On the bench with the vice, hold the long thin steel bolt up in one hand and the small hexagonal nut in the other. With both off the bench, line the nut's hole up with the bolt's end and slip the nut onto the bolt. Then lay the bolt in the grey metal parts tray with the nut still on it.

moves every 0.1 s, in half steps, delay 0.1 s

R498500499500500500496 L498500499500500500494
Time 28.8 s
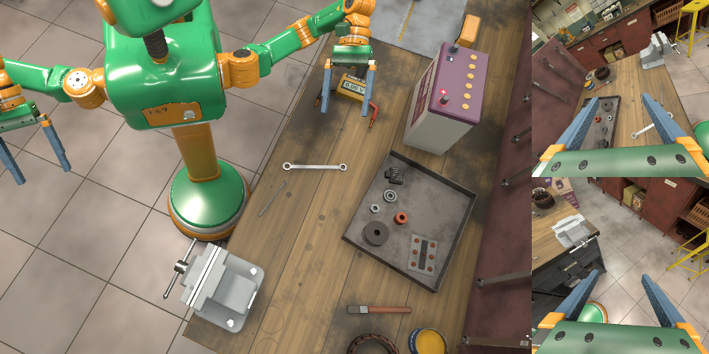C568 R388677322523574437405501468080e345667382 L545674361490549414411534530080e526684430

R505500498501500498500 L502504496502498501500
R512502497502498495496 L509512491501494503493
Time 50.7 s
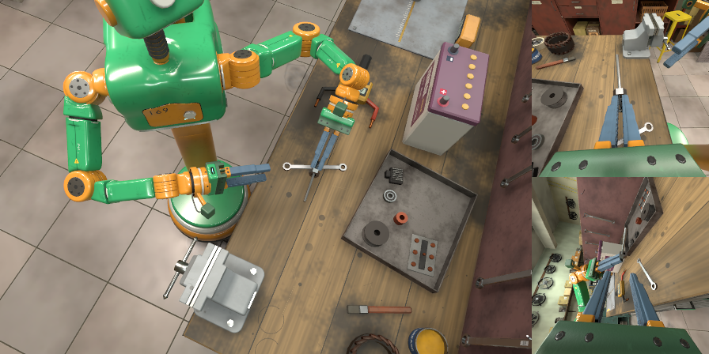C568 R503702338594522525482597484035e397701327 L537710343470562428406492533006e528686428

L586514489508460497500
L586514489506460496500e514494484
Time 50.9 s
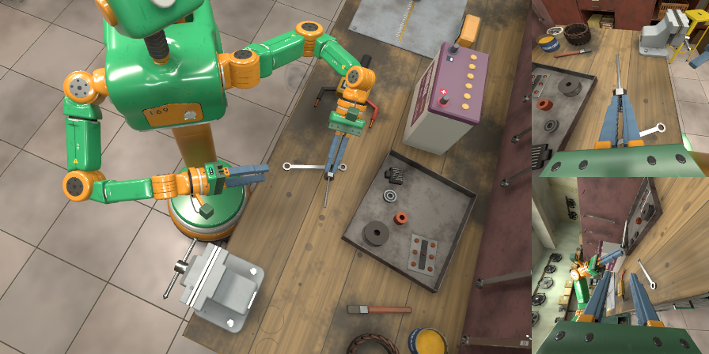C568 R503702337594522525482597484035e397701327 L546712342480565427402492519006e530684426

L586514489506460496500
L585514488508460497500
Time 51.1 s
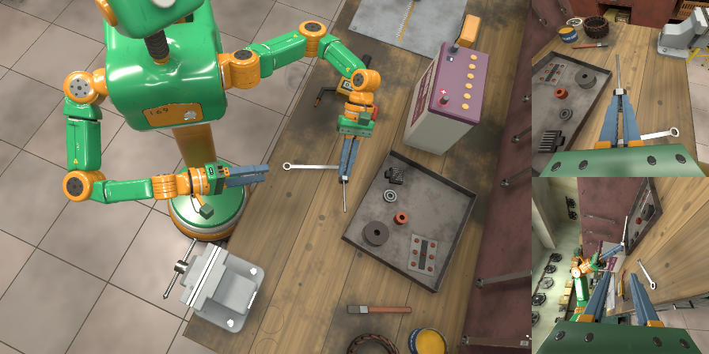C568 R503702337594522525482597484035e397701327 L555714340491567426400492505006e531683425

L586516490508462497500
L586514490507462494500
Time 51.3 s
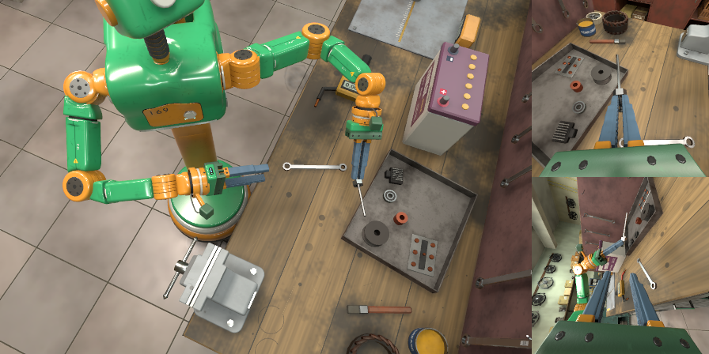C568 R503702337594522525482597484035e397701327 L564715339501569428401492491006e533682422

L586514490507460494500
R497498503 L586514490506460496500
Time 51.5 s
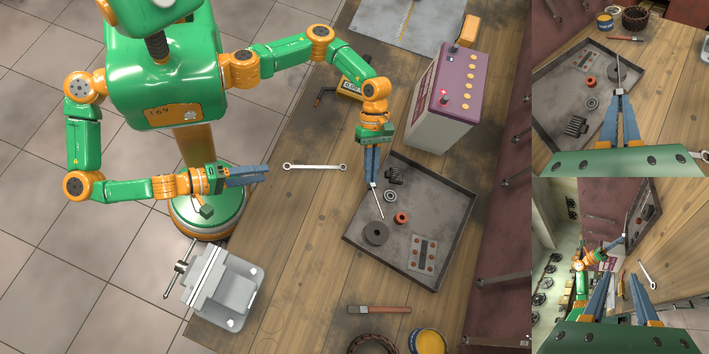C568 R503703337594522525482597484035e397701327 L573717338511571431403493478006e536680419

L585514492506460496500
L585514492508460497500
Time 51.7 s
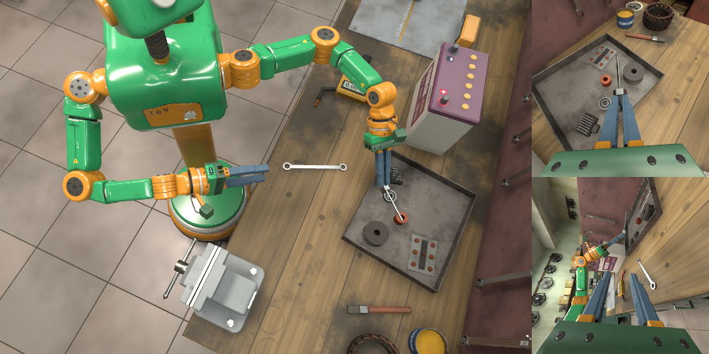C568 R503702337594522525482597484035e396701327 L583719337521573435407495465006e538678415

L579516494508462497500
L570520495506466496500
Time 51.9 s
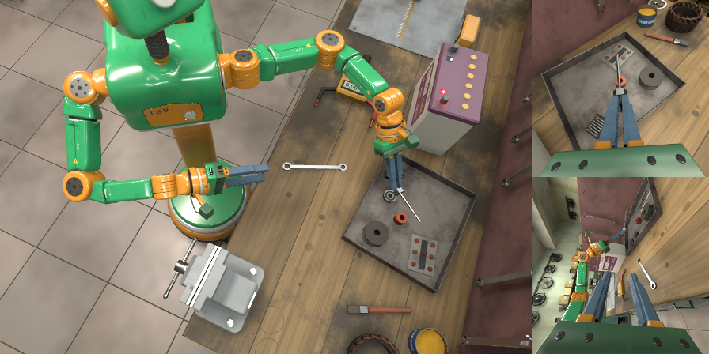C568 R503702337594522525482597484035e396701327 L592721336529575441412496452006e540676409

L554528496505474498500
L536538499506482501500
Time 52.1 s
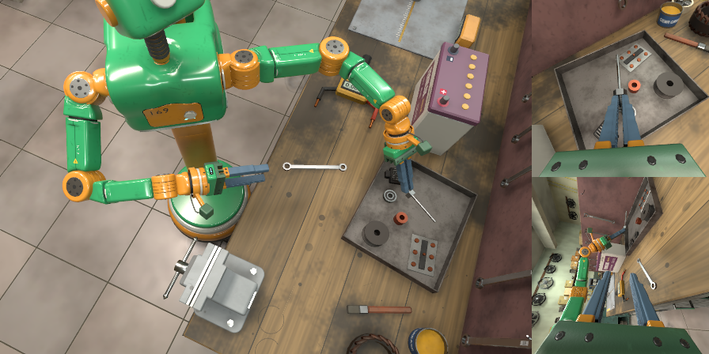C568 R503702337594522525482597484035e396701327 L600723335537576447419498441006e542675403

L520542500506488501500
L507544503
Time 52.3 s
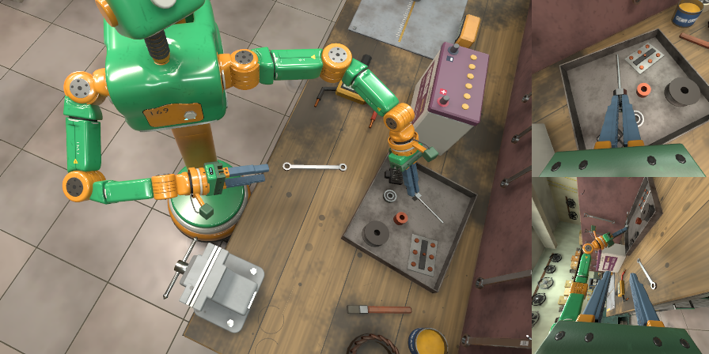C568 R503702337594522525482597484035e396701327 L604727335540578451423499436006e543675398

L498540504502498501500
L496530505502500501500
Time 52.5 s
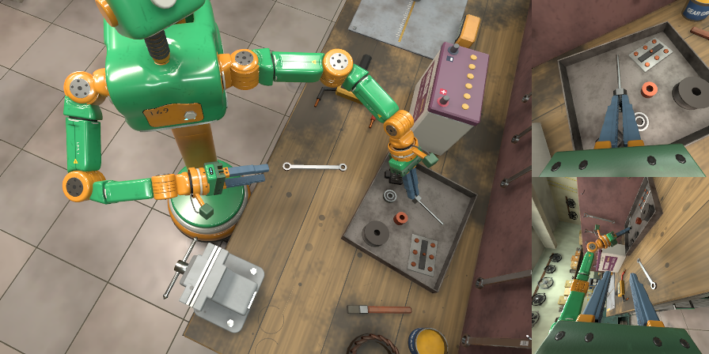C568 R503702337594522525482597484035e396701327 L606732335541579454425500434006e543676395

L495518502502500501500
L495510502
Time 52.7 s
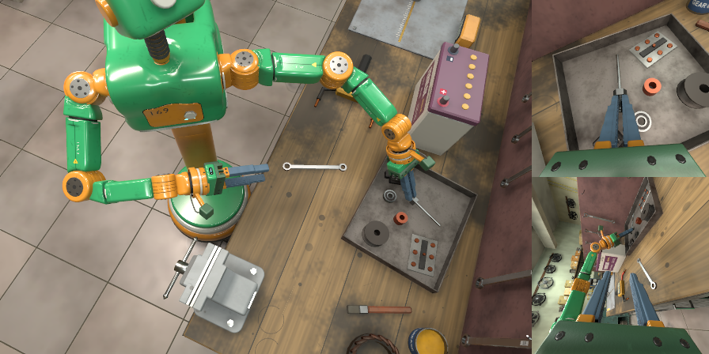C568 R503702337594522526482597484035e396701327 L606736335541579454425500434006e543676394

hold
hold
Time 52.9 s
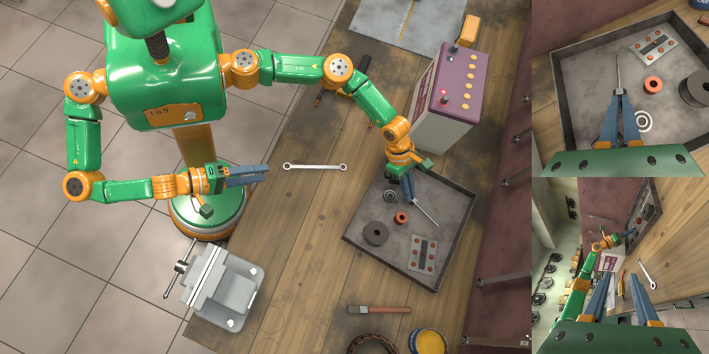C568 R503702337594522526482597484035e396701327 L606737335540579455425500434006e543676393

hold
L496498500500500500512
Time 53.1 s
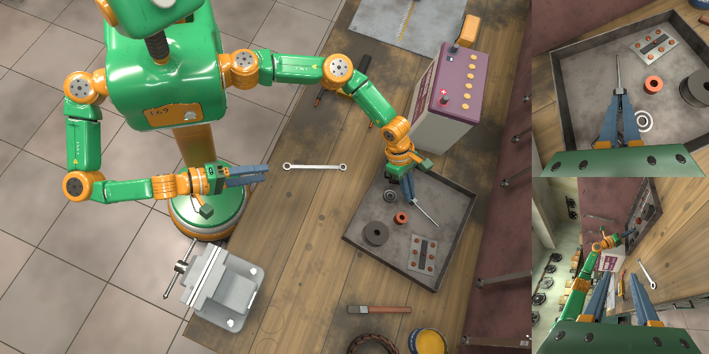C568 R503702337594522526482597484035e396701327 L606737335540579455425501434006e543676393

hold
hold
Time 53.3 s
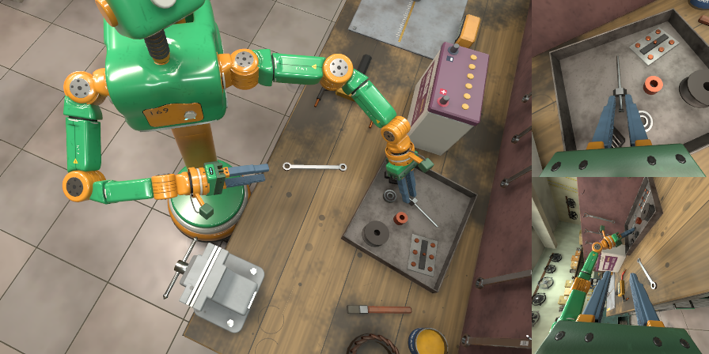C568 R503702337594522526482597484035e396701327 L606737335540579455425500434018e543676393

hold
L497492503
L497482503
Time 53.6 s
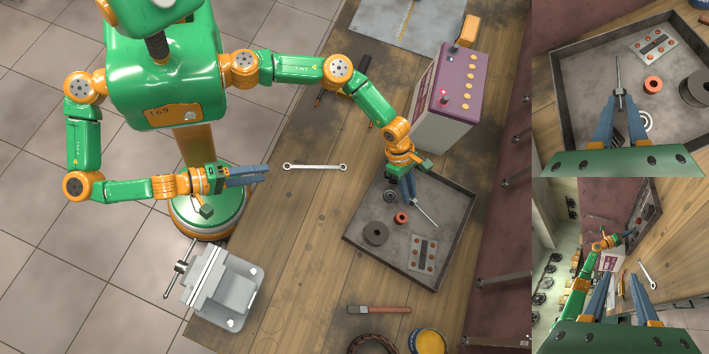C568 R503702337594522526482597484035e396701327 L606737335540579455425500434018e543676393

L494462504500500500514
L490440507
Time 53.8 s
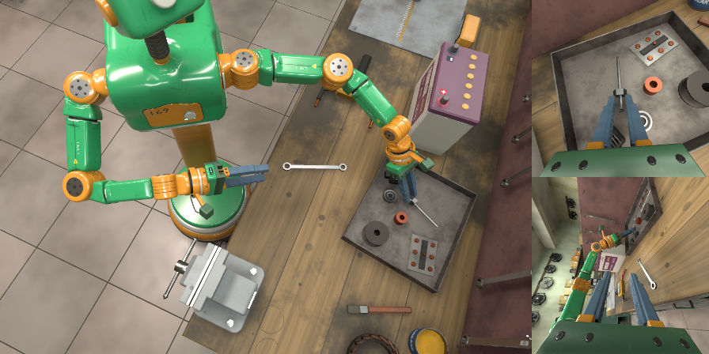C568 R503702337594522526482597484035e396701327 L606736335540580455425500434018e543676394

L484424515500500500522
L479414523
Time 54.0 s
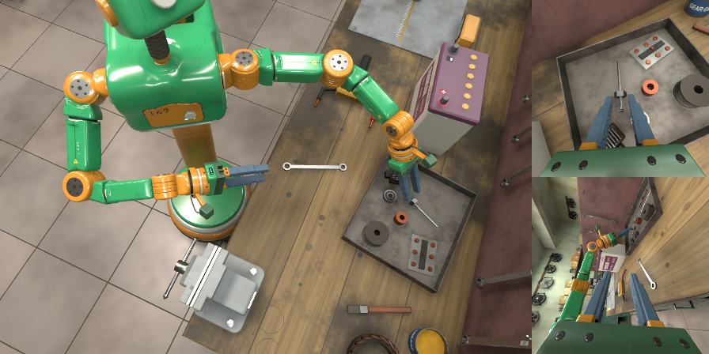C568 R503702337594522526482597484035e396701327 L605730335540580455425500434032e543675396

L480420526
L484440521
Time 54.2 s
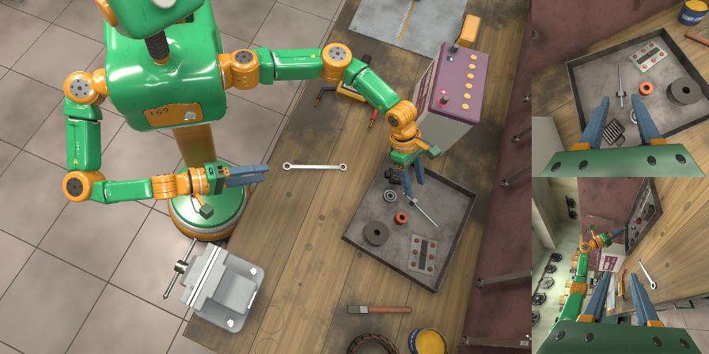C568 R503702337594522526482597484035e396701327 L603721337540580455425500434040e542675400

L488466512
hold
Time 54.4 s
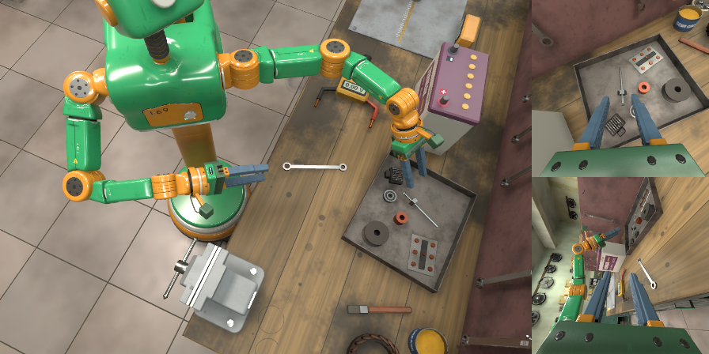C568 R503702338594522526482597484035e396701327 L602715340540580455425500434040e542674402

hold
hold
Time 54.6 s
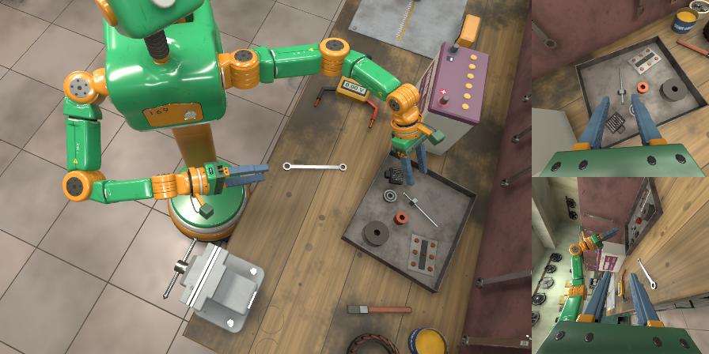C568 R503702337594522526482597484035e396701327 L601713340540580455425500434040e542674403

L497498503
hold
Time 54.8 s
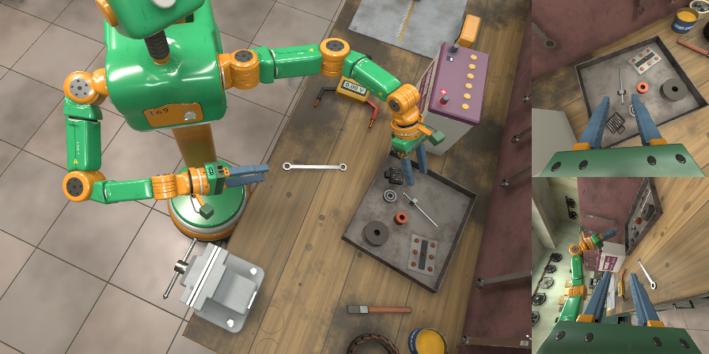C568 R503702337594522526482597484035e396701327 L601713340540580455425500434040e542674403

hold
hold
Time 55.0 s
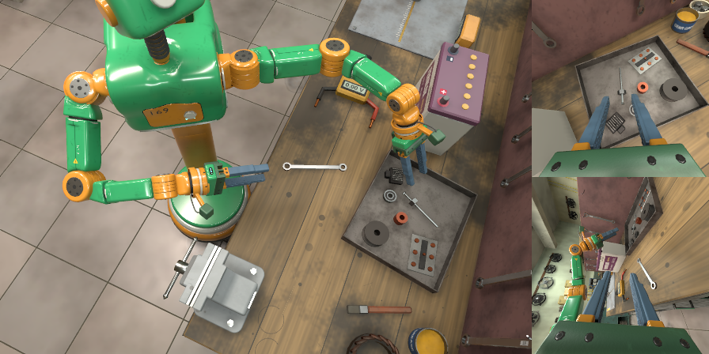C568 R503702337594522526482597484035e396701327 L601713340540580455425500434040e542674403

hold
hold
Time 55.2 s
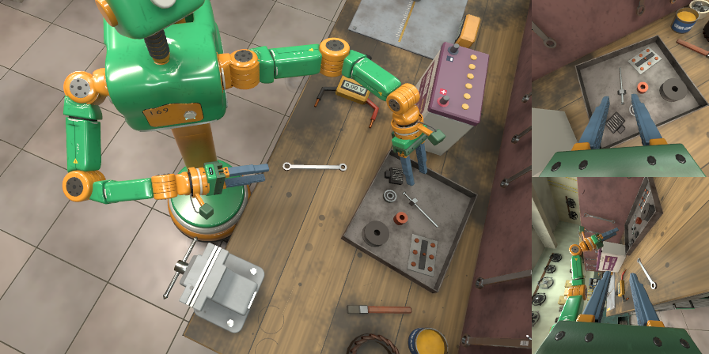C568 R503702337594522526482597484035e396701327 L601713340540580455425500434040e542674403

hold
hold
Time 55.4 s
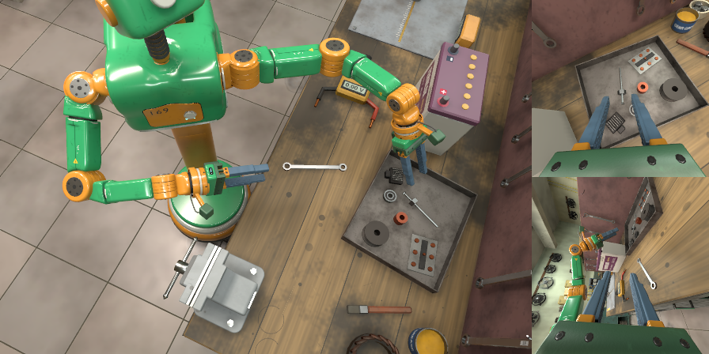C568 R503702337594522526482597484035e396701327 L601713340540580455425500434040e542674403

done
